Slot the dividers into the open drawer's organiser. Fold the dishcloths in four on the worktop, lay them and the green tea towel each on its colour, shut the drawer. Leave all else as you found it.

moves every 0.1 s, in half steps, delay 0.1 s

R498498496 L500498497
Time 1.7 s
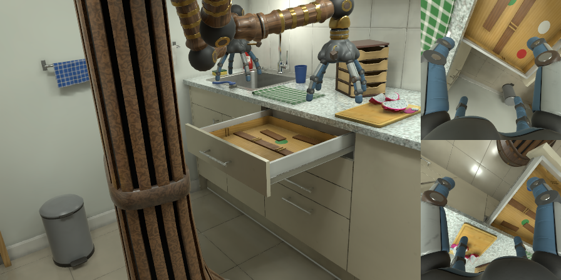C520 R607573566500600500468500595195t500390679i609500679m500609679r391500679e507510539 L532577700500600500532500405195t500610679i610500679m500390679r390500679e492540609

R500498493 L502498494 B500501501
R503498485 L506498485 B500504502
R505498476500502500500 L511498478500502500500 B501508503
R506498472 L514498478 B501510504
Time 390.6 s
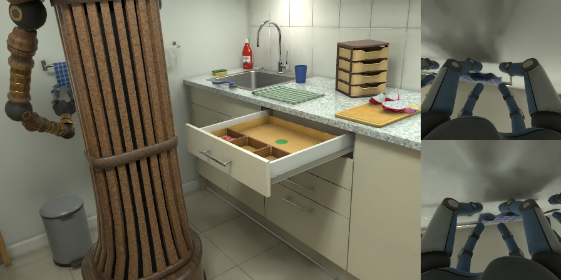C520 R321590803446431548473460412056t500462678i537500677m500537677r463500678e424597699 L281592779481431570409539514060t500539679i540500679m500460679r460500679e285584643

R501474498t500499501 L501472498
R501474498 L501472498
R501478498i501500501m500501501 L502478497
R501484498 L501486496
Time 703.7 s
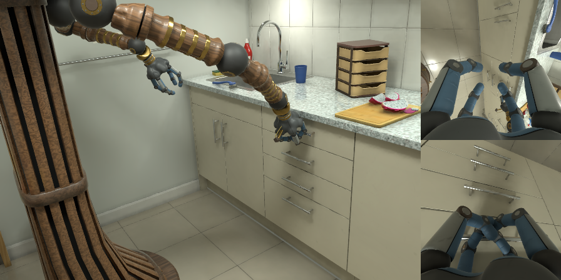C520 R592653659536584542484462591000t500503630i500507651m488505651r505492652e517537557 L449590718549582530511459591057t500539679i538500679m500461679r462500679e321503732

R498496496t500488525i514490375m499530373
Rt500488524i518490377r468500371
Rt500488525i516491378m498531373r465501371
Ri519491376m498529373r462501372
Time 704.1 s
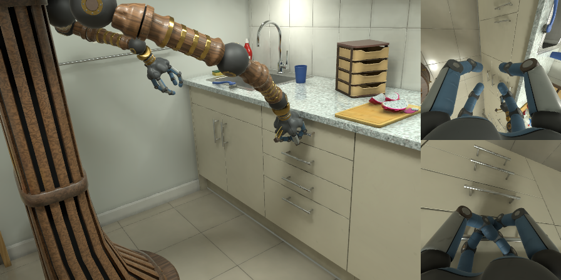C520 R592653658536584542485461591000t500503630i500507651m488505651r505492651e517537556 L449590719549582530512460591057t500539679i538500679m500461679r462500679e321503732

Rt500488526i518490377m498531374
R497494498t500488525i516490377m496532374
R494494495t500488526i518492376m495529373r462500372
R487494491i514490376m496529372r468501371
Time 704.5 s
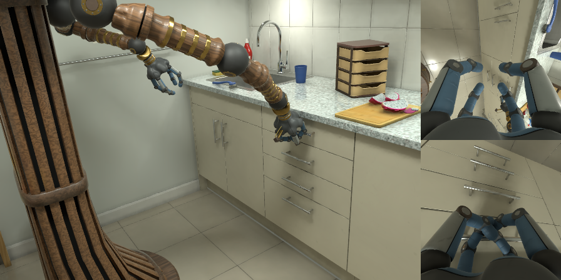C520 R592653659535584541485462591000t500504630i500507651m488505650r505492651e517537557 L449590718549582530511460591057t500539679i538500679m500461679r462500679e321503732

R476494482i518490377m501522373r479502372
R466492475i516490377m504512375r482503373
R456490465t500488526i518491376m507510375r483502373
R448490462t500486527m506509374
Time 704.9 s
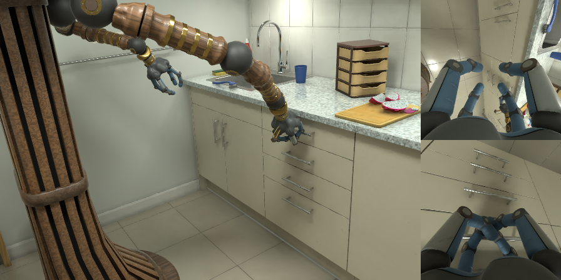C520 R588652656535584541485462591000t500503629i500508651m488506651r505493651e520535550 L449590719549582530511460591057t500539679i538500679m500461679r462500679e321503732

R446488458t500486528i518489377m507509376e514496441
R446486458503502500500t500488526i518491376m508508375e509500437
R446484458t500486527i515491378m506510374
R446484458501504498500t500486528i516490377m506506376
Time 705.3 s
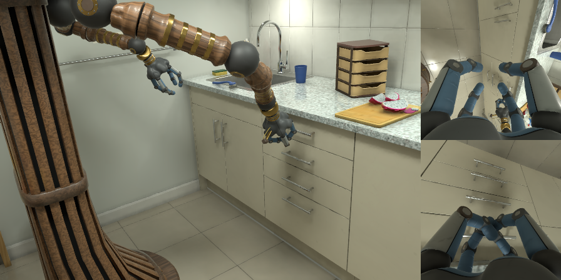C520 R577649648536583542485461591000t500503629i500507651m488506651r505493651e523534534 L449590718549582530511460591057t500539679i538500679m500461679r462500679e321502732

R448482457502506497500t500488526i518491376m507506374
R449480458504504498500t500486527i518489377m506507377
R452478457504504498500t500486528i515490378m507504376e491512438
R452476455504504498500t500486527i517490377m507509375e488512442
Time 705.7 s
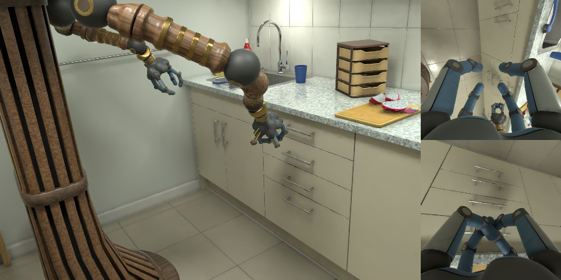C520 R566645639539582542487459591000t500503629i500507651m488506651r505492651e521538518 L449590718549582530511460591057t500539679i538500679m500461679r462500679e321502732

R452474455502504497500t500486528i517489377m506509374e485512442
R453472456502506497500i518491376m507509376e486510445
R455472457504506498500i517489377m506509375e485510447
R456470455504504498500i516491378m507506374e482508447
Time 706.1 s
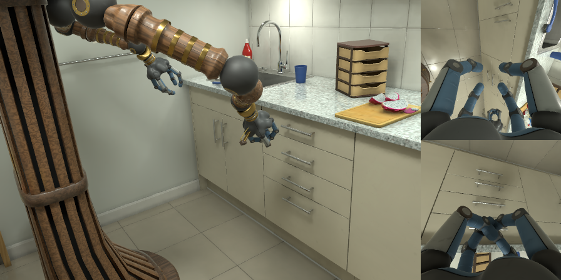C520 R554638628543579543490457590000t500504630i500507651m488506650r505492651e517541501 L449590718549582530511460591057t500539679i538500679m500461679r462500679e321503732

R457466454502504497500t500485528m506507376e482504447
R457464454502504497500i514490376m507506374e482504450
R459464455502506497500i516491378m506507377e481502451
R460462456502506497500i517490376m507505376e481500451
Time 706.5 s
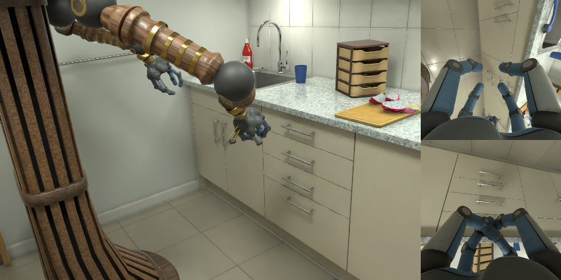C520 R545632620546578543492456589000t500505630i500507651m488506650r505492651e513542491 L449590718549582530511460591057t500539679i538500679m500461679r462500679e321503732

R462462457502504497500t500486527i517489377m507509375e483496455
R465464460502504497500t500486528i518490376m507508375e485496459
R475468467502504497500t500487526i517489377m507509375
R481476476t500486529i518490376m506508375
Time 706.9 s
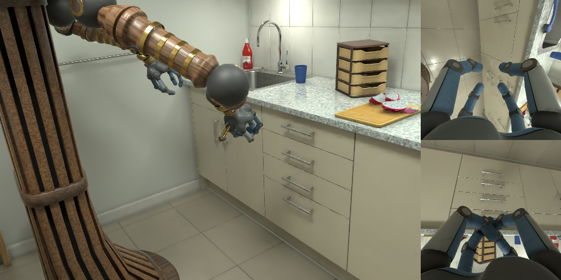C520 R537623611550575543494454588000t500503629i500507651m488506650r505492651e509541481 L449590718549582530511460591057t500539679i538500679m500461679r462500679e321503732

R487484483t500488527i518489377m507506374
R493490490502502501500t500487527i515490378m506507376
R496496495t500486528i516489377m506505375
R497498498500500500500i517489377m506507376
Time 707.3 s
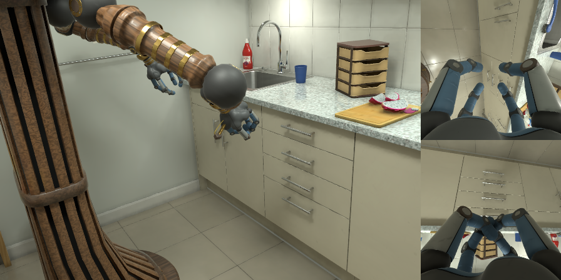C520 R534619607551575543496453588000t500503629i500507651m488506650r505492651e507541476 L449590718549582530511460591057t500539679i538500679m500461679r462500679e321503732

Rt500487527i518490376m507504376
Ri517489377m507509375
Rt500489523i511489380m506501379r494501377
Rt500480530i496489399m506485398r516500401
Rt500445546i476489449m503466447r528497454
Rt500407548i504491507m501493506r495496511
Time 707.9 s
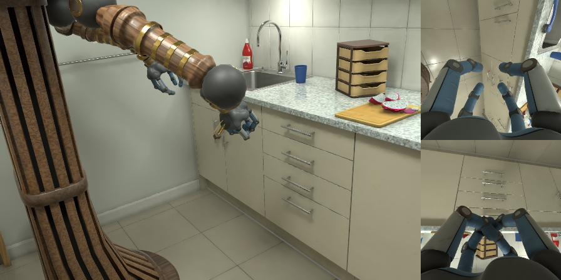C520 R534619607551575543495453588000t500501631i500507650m487505650r505490652e507541476 L449590718549582530511459591057t500539679i538500679m500461679r462500679e321503732

Rt500399544i572494536m501559536r428497535
Rt500406534i618498526m504607539r399509524
Rt500453502i602499512m504593520r412511507
Rt500488499i553499492m507552496
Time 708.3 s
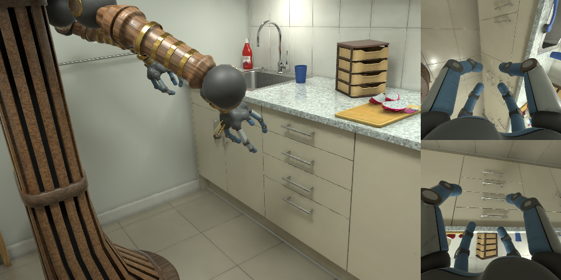C520 R534619607551575543495453588153t500401675i585498687m488573688r425486687e507541476 L449590718549582530511459591057t500539679i538500679m500461679r462500679e321503732

Rt500497502i513501495m508525493r478508494
Ri505501497m506514495r491506496
Rt500500502i503501498m504508497
Rt500500502i499501499r498503499
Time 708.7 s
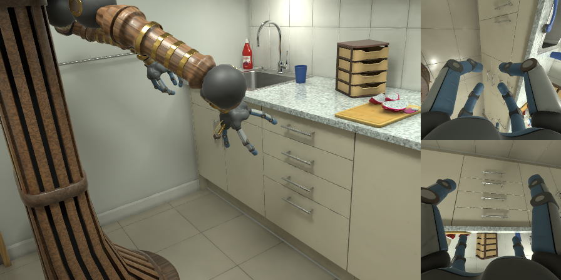C520 R534619607551575543495453588195t500394677i614498679m496609680r392496680e507541476 L449590718549582530511459591057t500539679i538500679m500461679r462500679e321503732

Ri496501500m502501499
Rt500497501
Rt500496500m501500500r500501500
Rr500501500
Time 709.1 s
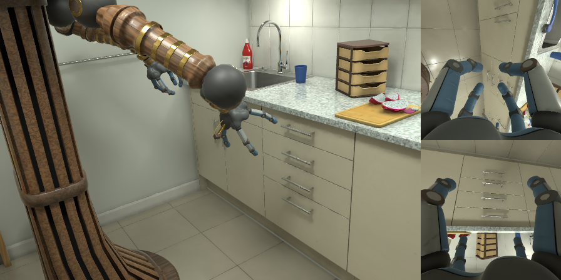C520 R534619607551575543495453588195t500392678i611499679m499611679r390498679e507541476 L449590718549582530511459591057t500539679i538500679m500461679r462500679e321503732

Rm501499500r500501500
Ri499500500
Rt500500501i499501500r500501500
hold
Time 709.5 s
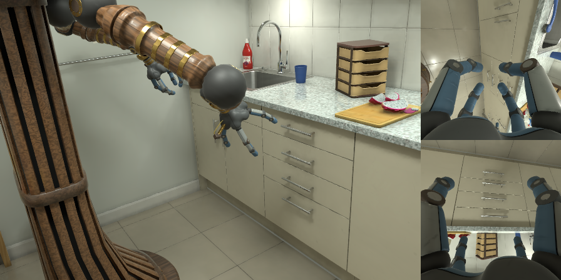C520 R534619607551575543495453588195t500390678i610499679m499610679r390499679e507541476 L449590718549582530511459591057t500539679i538500679m500461679r462500679e321503732

hold
hold
hold
hold
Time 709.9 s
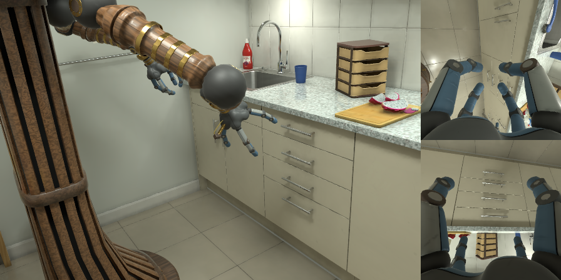C520 R534619607551575543495453588195t500390679i610500679m500610679r390500679e507541476 L449590718549582530511459591057t500539679i538500679m500461679r462500679e321503732

done
